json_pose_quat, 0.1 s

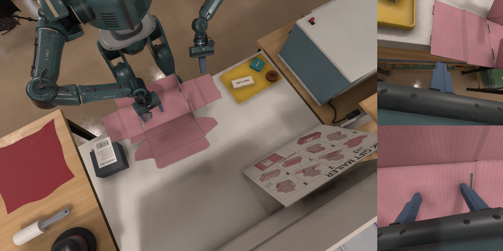R 429 -92 876, 17 1 -99, 7 -100 0, 80. L 340 228 861, 66 -28 -70, -22 -96 18, 0. Base. Camera 845 -88 1826, -29 11 -95, 48 87 -4
{"right": {"position": [0.429, -0.092, 0.876], "rotation": [0.003, -0.996, -0.037, -0.084], "gripper": 0.080}, "left": {"position": [0.340, 0.228, 0.861], "rotation": [0.126, 0.920, -0.067, 0.366], "gripper": 0.000}, "base": [0.000, 0.000, 0.000]}

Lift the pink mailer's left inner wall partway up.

{"right": {"position": [0.426, -0.092, 0.864], "rotation": [0.002, -0.996, -0.041, -0.077]}, "left": {"position": [0.366, 0.222, 0.846], "rotation": [0.095, 0.928, -0.064, 0.355]}}
